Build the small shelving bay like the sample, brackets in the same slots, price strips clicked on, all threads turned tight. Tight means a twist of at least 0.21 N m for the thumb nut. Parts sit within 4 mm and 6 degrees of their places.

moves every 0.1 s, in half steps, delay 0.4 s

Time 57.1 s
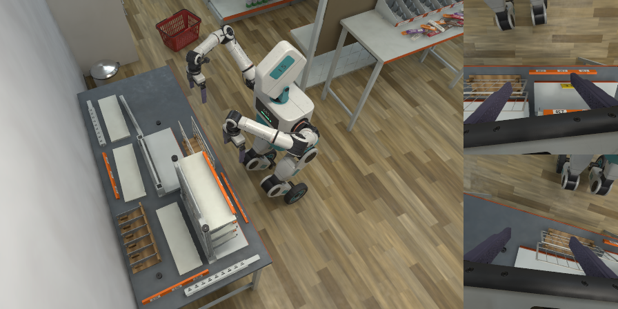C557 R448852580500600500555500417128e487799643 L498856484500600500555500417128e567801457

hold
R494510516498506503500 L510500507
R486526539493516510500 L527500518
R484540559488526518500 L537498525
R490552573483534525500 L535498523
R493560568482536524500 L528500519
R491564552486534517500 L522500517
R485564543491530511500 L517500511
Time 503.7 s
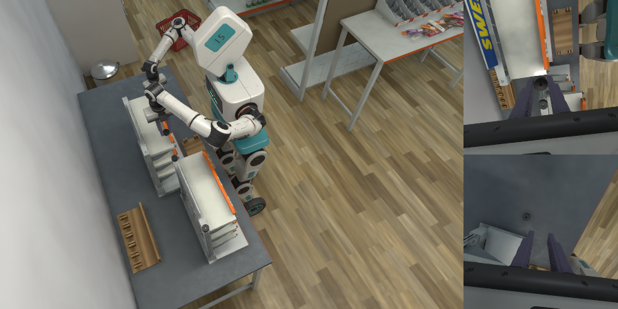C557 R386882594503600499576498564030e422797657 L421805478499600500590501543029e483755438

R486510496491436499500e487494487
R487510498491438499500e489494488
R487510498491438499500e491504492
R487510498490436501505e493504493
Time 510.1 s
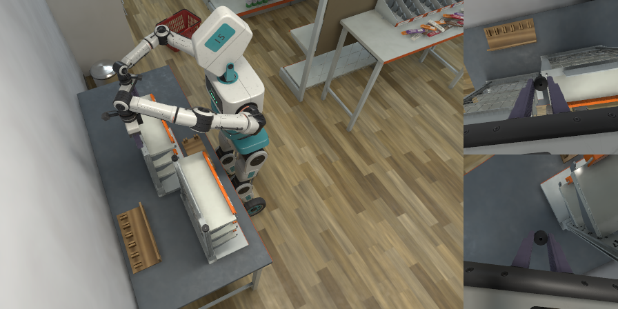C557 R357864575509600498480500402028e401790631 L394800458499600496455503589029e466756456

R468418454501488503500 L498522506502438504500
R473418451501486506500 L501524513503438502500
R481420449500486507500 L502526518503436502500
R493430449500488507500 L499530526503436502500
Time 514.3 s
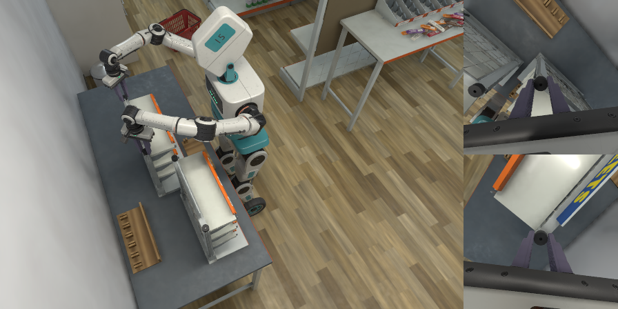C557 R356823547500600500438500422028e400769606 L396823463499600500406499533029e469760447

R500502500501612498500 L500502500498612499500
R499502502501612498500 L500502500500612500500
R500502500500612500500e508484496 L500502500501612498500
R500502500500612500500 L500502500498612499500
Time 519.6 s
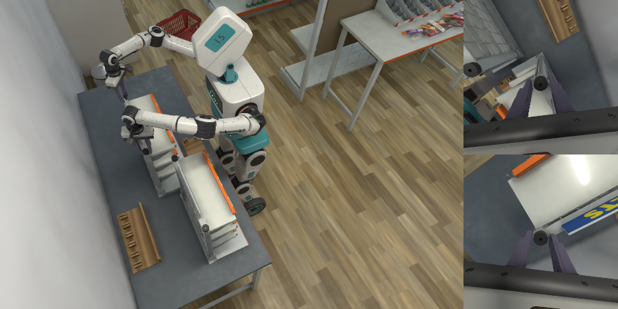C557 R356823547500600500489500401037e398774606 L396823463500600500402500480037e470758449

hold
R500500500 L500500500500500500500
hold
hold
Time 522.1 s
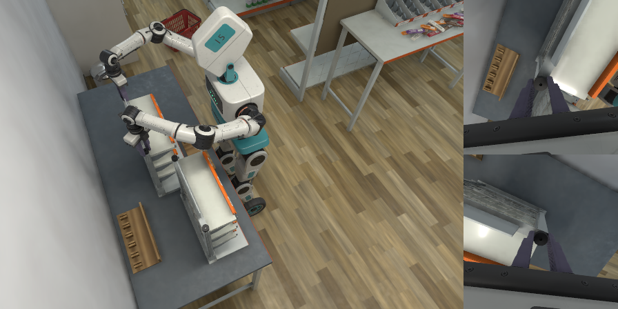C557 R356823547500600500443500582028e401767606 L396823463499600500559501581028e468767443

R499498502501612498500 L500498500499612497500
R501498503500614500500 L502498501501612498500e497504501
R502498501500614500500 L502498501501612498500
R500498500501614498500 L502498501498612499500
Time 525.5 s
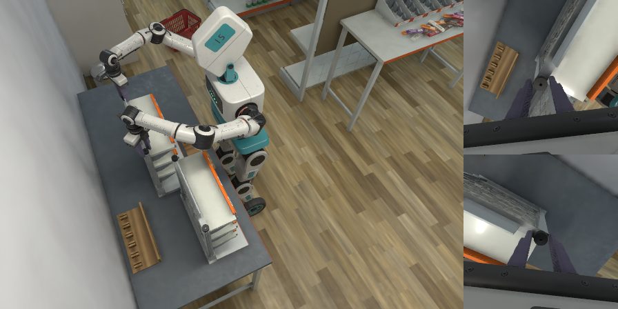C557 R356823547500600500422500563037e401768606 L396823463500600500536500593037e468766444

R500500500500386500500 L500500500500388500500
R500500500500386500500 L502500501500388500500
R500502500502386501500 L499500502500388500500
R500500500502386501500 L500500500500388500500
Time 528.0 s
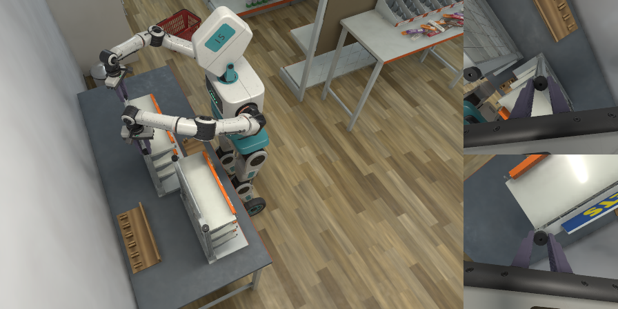C557 R356823547500600499464499407029e399773607 L396823463500600500400500508029e469760447

R500500500500612500500 L500500500500612500500
R500500500500614500500 L500500500500612500500
R500500500500614500500e507486497 L500500500501612498500
R500500500500614500500 L499500502501612498500
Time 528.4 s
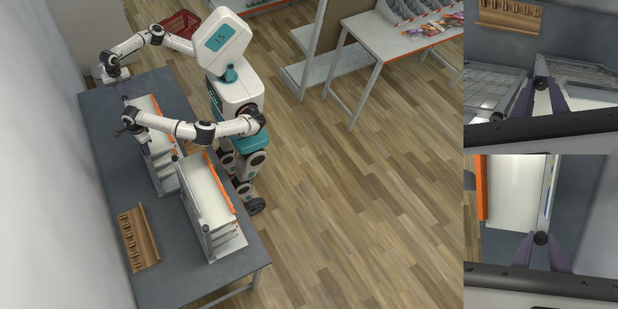C557 R356823547500600500410499457029e400771607 L396823463500600500432500573029e468764445

R499500502500614500500 L499500502501612498500
R500500500501614498500 L499498502501614498500
R500500500501614498500e506484494 L500498500501614498500
R500500500500612500500 L500498500501612498500
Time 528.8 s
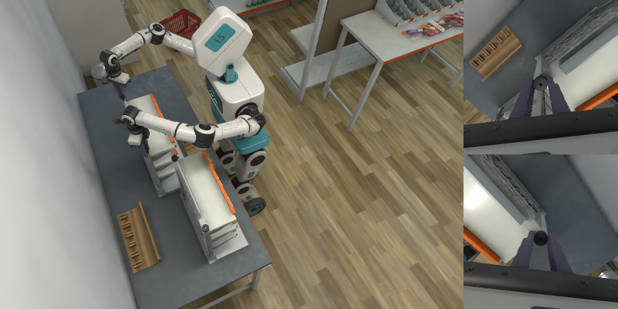C557 R356824547499600500413500550029e401769607 L396823463500600499521501598029e468766444

R500500500500612500500 L502498501501612498500
R500500500500614500500 L502498501501612498500e498506499
R500500500500614500500 L500498500501612498500
R499500502501614498500e509482489 L502498501501612498500
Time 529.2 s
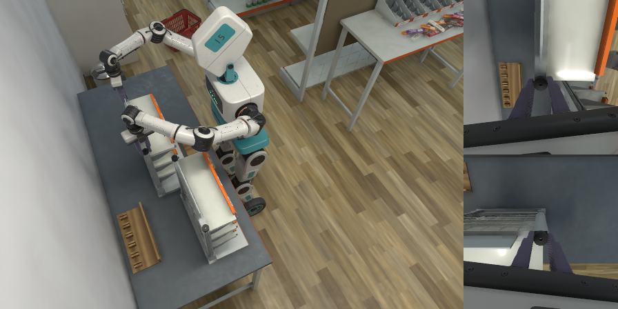C557 R356824547500600500482500598029e402766606 L396823463499600499588501548029e467769442

R499500502501614498500 L502498501499612497500
R500498500501614498500 L502498501498612499500
R502498501501614498500 L502498501500612500500
R502498501501606498510 L502498501499606497510
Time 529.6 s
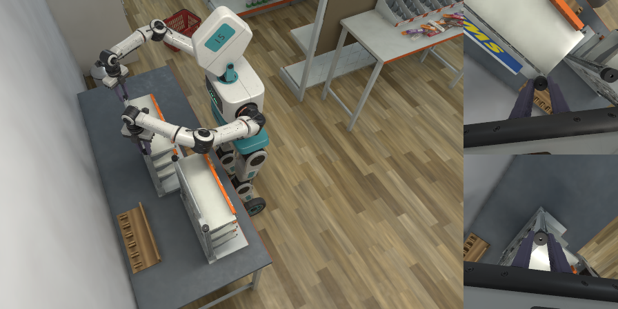C557 R356824547500600499563501578029e403763606 L396823463499600500594501466029e467771441

R502498501501566498508 L502498501498566499508
L500498500500522500500
hold
hold
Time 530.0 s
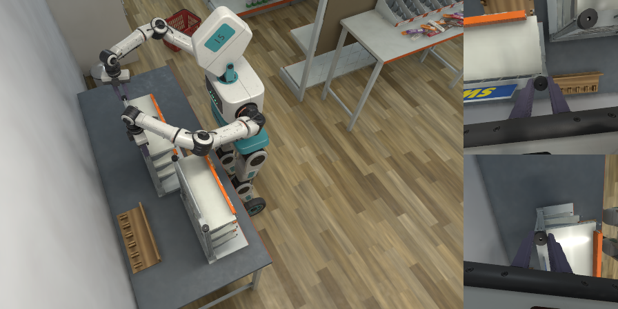C557 R356824547500600499600500503029e405760605 L396823463499600500537500407029e466774441

L500502500
R500502500
hold
hold
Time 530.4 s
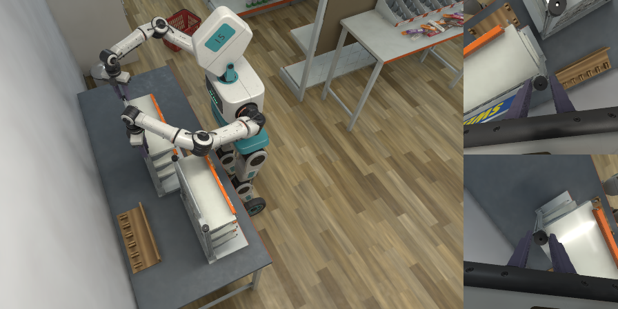C557 R356823547500600499597500474037e406758604 L396823463499600500508500400037e465774441

R500500500500452500500 L500500500500454500500
R500500500502406501500 L500500500500406500500e502488504
R499500502502390501500 L500500500500388500500
R500500500500386500500e494510506 L500500500500388500500
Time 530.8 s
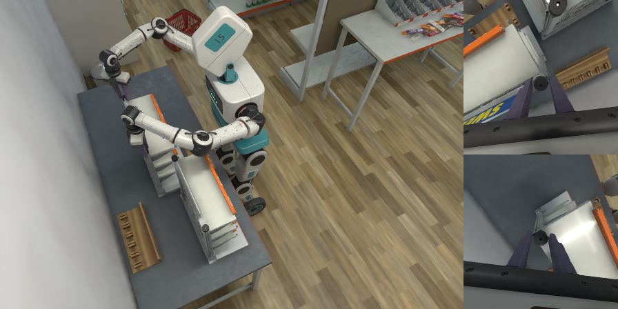C557 R356823547500600500597500474037e406759604 L396823463500600500508500400037e465774441

R500500500500386500500 L500500500502388501500
R500500500500386500500 L500500500502388501500
R500500500500386500500 L501500498500388500500
R500500500500388500500 L500500500500388500500e503484507
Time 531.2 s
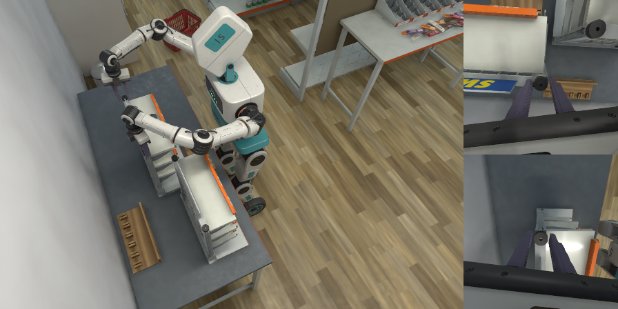C557 R356824547500600500592500540037e404761604 L396823463500600500568500427037e466773441

R500502500500388500500 L500500500500388500500
R500500500500386500500 L500498500500388500500
R500500500500386500500e496508502 L500500500500388500500
R500500500500388500500 L500500500502388501500
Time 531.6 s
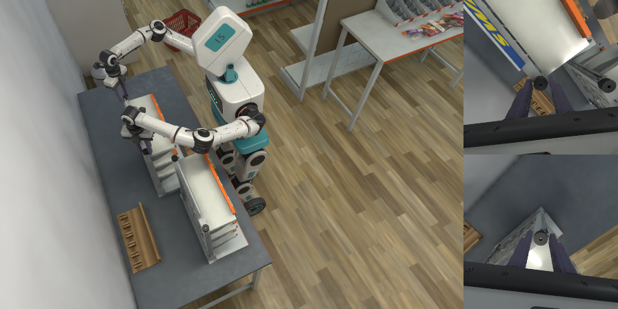C557 R356823547500600500529500596037e403764605 L396823463500600500600500503037e466771442

R500500500500388500500 L500500500499388502500
R500500500500386500500 L500500500500388500500
R500500500500386500500 L499500502500388500500e504484508
R500500500500386500500 L500500500500388500500
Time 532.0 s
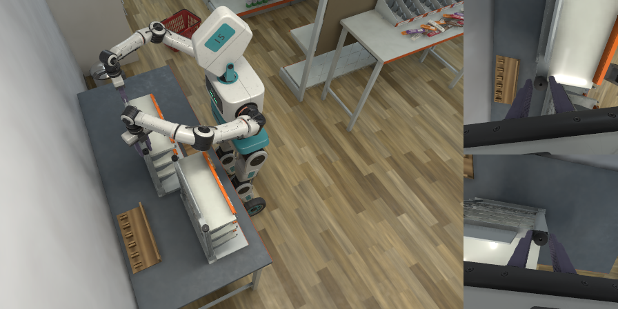C557 R356824547500600500446500584037e401767606 L396823463500600500563500577037e467768443

R500500500500388500500 L500500500500388500500
R500500500500388500500e498506499 L500500500500388500500
R500502500500386500500 L500500500499388502500
R500500500500386500500 L500500500499388502500e507480512
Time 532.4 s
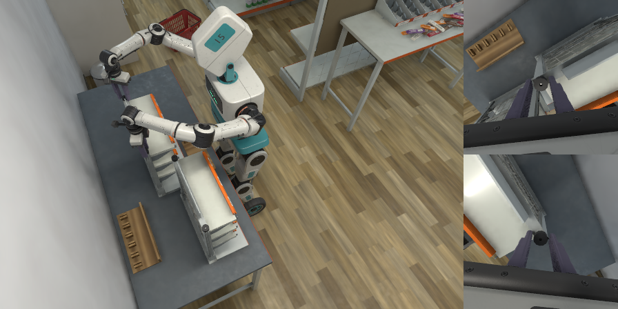C557 R356824547500600500401500514037e400770607 L396823463500600500483500599037e468765444

R500500500500386500500 L500500500500388500500
R500500500502388501500 L500500500502388501500
R500500500502388501500 L500500500502388501500
R500500500500386500500e497506501 L501500498500388500500
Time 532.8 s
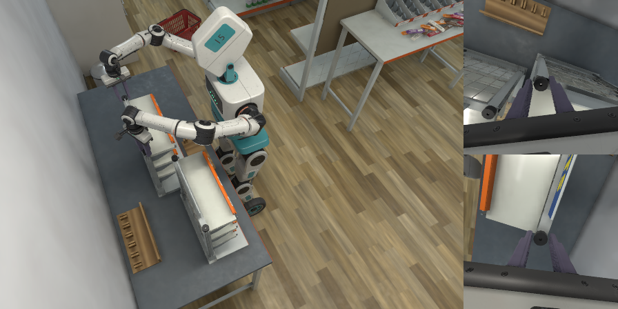C557 R356824547500600499425499434037e399772607 L396824463500600500415500552037e469763446

R500500500500386500500 L500500500500388500500
R500502500500394500463 L499500502500396500463
R500500500500434500500 L500500500501434498500
hold
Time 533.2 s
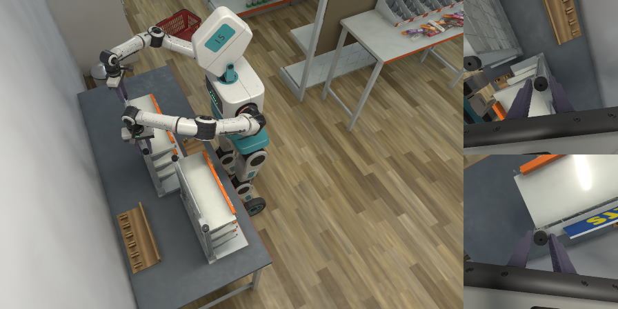C557 R356824547500600500501500400037e398774607 L396824463499600500405500470037e470759448

R500500500502498501500
L500500500500500500500
hold
hold
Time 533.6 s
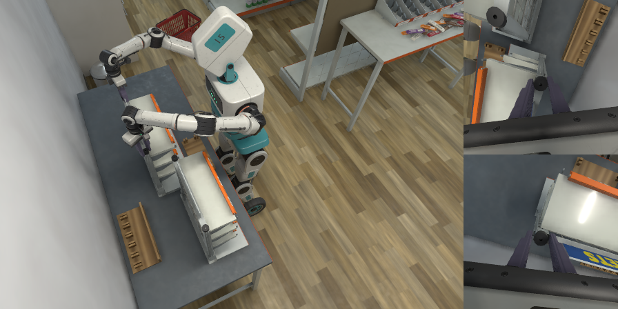C557 R356824547500600499558499418037e398776607 L396824463500600500438500422029e470756451

hold
R500500500500548500500 L500500500500548500500
R500500500500596500500e504488498 L500500500500596500500e499508490
R500500500500612500500 L500500500500612500500
R500500500500612500500 L500500500500612500500
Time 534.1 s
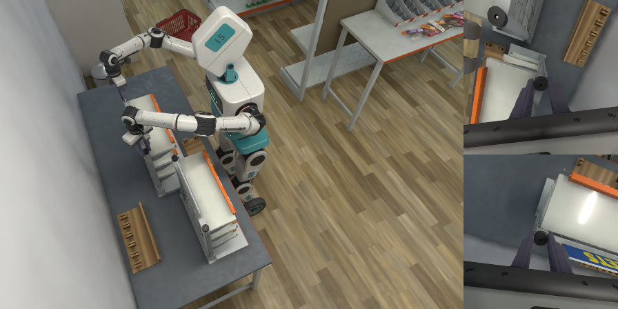C557 R356824547500600500558500419029e398776607 L396824463500600500439500421028e470756451

R500500500501612498500 L500500500500612500500
R500500500501614498500 L500500500500612500500
R500500500500614500500e506486499 L500500500500612500500
R500500500500608500500 L500500500501608498500
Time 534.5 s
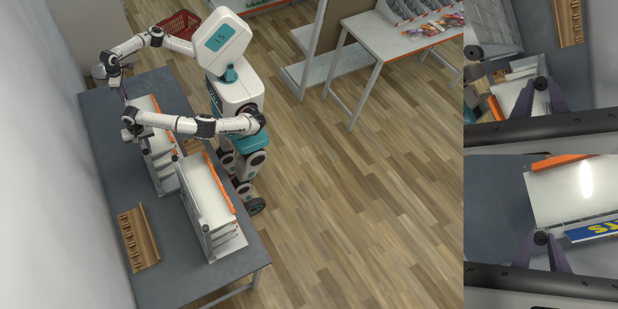C557 R356824547500600499495499400029e398774607 L396824463500600500403500476028e470758449

R500500500503582499500 L500498500501582498500
R500500500503554499500 L500498500501552498500
R500500500501540498500 L500498500500540500500
R499500502500536500500 L500498500500538500500
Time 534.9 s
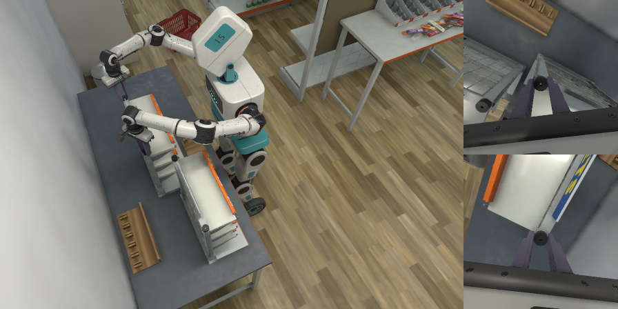C557 R356824547500600499421499438029e399772607 L396824463500600499418500557028e469762446

R499500502500536500500 L499498502500536500500
R500500500500544500500 L500498500500542500500e500498500
R500500500500570500500 L500498500500568500500
R500500500500596500500e505486496 L500498500500596500500
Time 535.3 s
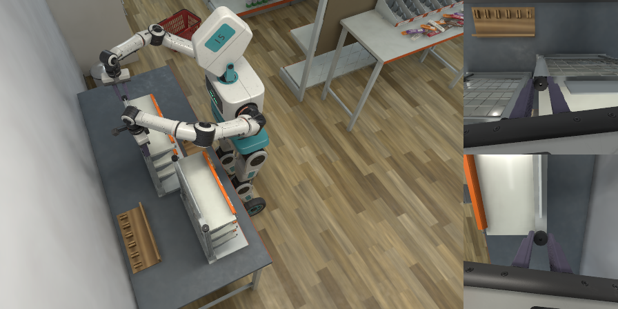C557 R356824547500600500403499476029e399771607 L396824463500600500448500586028e468764445

R500500500501610498500 L500498500500610500500
R500500500500614500500 L500498500501612498500
R500500500500614500500 L499498502501612498500
R499500502500608500500 L499498502500608500500
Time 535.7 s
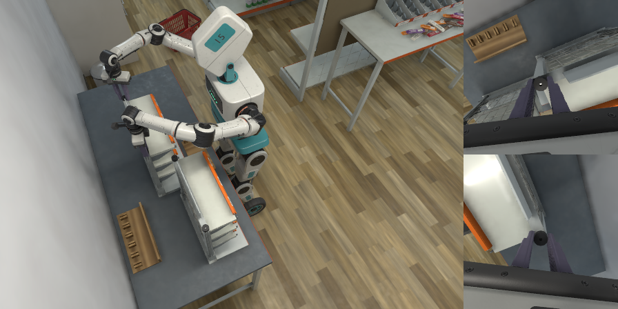C557 R356824547499600500402500520029e400770607 L396824463500600499490501599028e468765444

R500500500500580500500e507486497 L502498501502582501500
R500500500500552500500 L500498500503552499500
R500500500500540500500 L500498500501540498500
R499500502500538500500 L500498500501538498500
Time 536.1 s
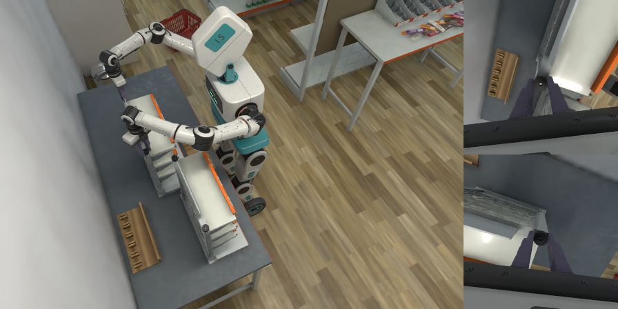C557 R356824547500600500451500587029e401768606 L396824463500600499568501573028e467768443

R500500500500538500500 L502498501501536498500e501496503
R500500500500542500500 L500498500500542500500
R500498500500568500500 L500498500500568500500
R500498500500592500500 L500498500498592499500
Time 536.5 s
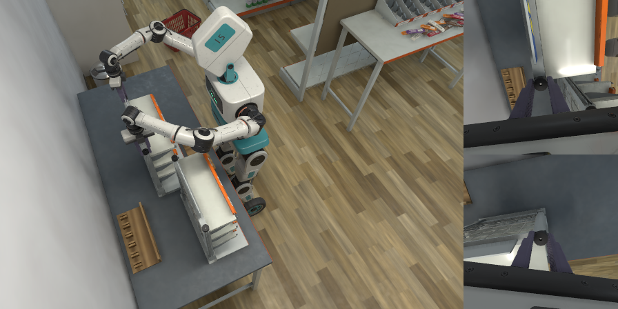C557 R356824547500600499490501600029e402766606 L396824463499600500592501539028e467770442

R500498500500580500500 L500498500498578499500
R500498500501554498500 L500498500501552498500
R500498500503540499500 L500498500501540498500
R500498500502536501500 L502498501500538500500
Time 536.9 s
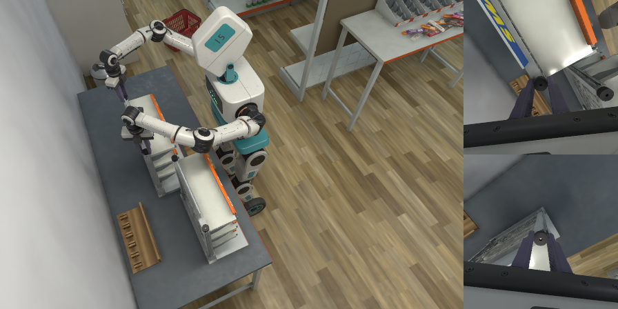C557 R356824547500600499534501594029e402765606 L396824463499600500600501497028e467770442

R502498501500536500500 L502498501500538500500
R502498501501542498500e506488494 L500498500500542500500
R500498500501570498500 L500498500498568499500
R500498500501592498500 L502498501498592499500
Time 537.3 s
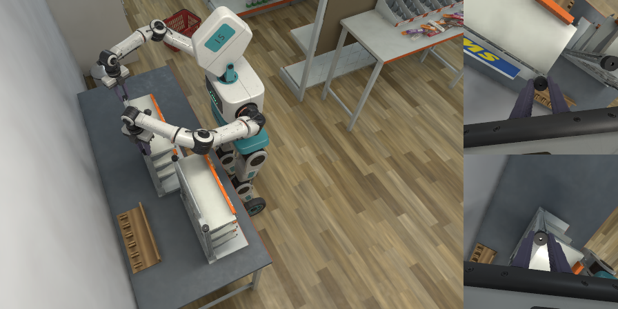C557 R356824547500600500569501572029e403764606 L396824463499600500590501457028e466772441

R500498500501578498500 L500498500500578500500
R500498500500554500500 L500498500501552498500
R502498501500540500500 L500498500500540500500
R502498501501536498500 L502498501500538500500
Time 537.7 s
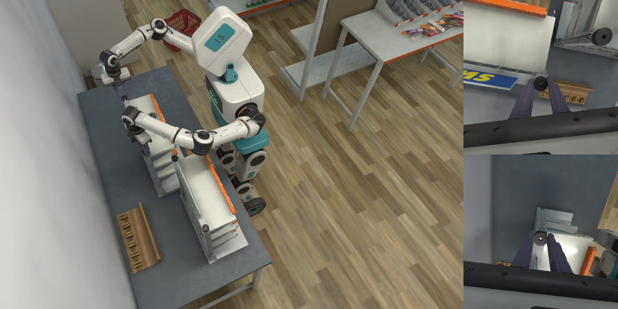C557 R356824547500600499594501535029e404761605 L396824463499600500563500422028e466773441

R500498500501538498500 L500498500500536500500
R500498500501536498510 L500498500500534500510
R500498500500520500508 L500498500500522500509
R502498501500506500500
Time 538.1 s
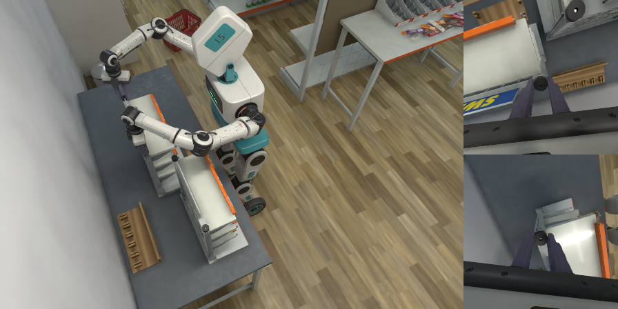C557 R356824547499600499600501495029e405760605 L396824463500600500526500403028e466774441

hold
R500500500
hold
hold
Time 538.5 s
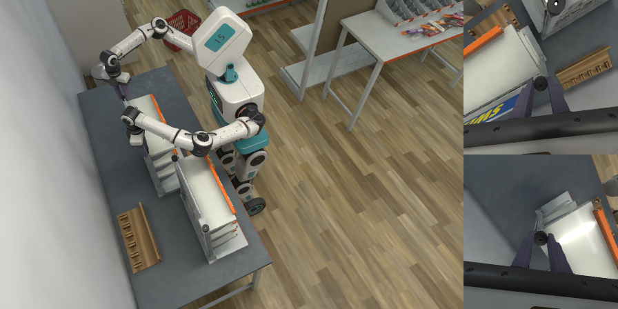C557 R356824547499600500597500475029e405759604 L396824463500600500506500400028e465775441

hold
R502500501500452500500 L502500501500452500500e503490502
R500500500500408500500 L500500500500404500500
R499500502500406500500 L500500500500388500500
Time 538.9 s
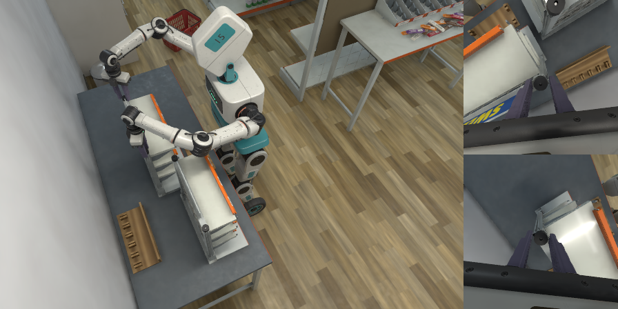C557 R356824547500600500597500474037e405759604 L396823463500600500506500400037e465775441

R501500496500426500500e497504498 L500500500500388500500
R515504474500458500500 L501500498500388500500
R524506454502486501500 L500500500502388501500
R517506463 L501500498502386501500
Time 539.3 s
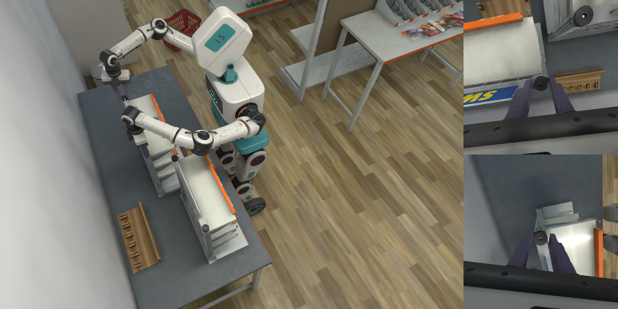C557 R356824547500600499598500517037e405761605 L396823463500600500550500413037e466773441

R503506485 L501500498500390500500e504484505
R494506498 L499498502500408500500
R491502499 L496498507500432500500
R493500496 L489504527500462500500
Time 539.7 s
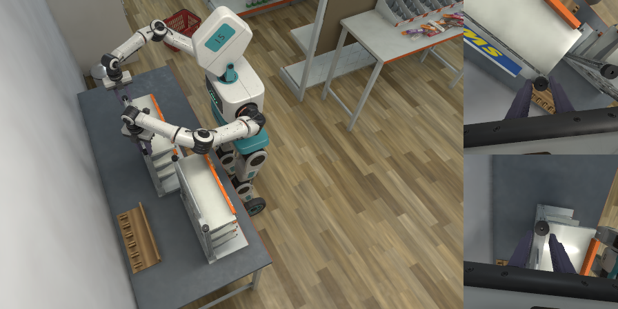C557 R360825540500600500590500543037e404761602 L396824463500600500598500481037e466772442

R495500497 L480508547
L483508537
L489506512
R503500499 L495504497
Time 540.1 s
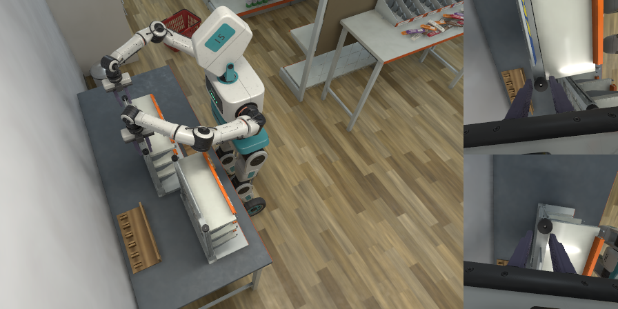C557 R358825539500600500590500543037e404761599 L395823464500600500591500542037e467769443

R506500499 L493502496
R507498504 L492500497
R508498510 L494500498
R499496519
